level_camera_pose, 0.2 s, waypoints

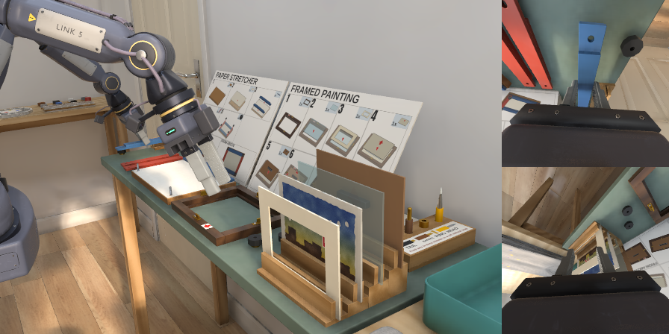R -68 256 730, 41 91 -11, 27 0 96, 42. L -380 387 1566, 37 90 23, -52 0 86, 27. Base. Camera 440, -2 31 95, 100 5 0
R483564432541591489527500596042 L405597641537590523448500586027 B500500500

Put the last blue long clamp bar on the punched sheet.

L405596641537590523449500586000
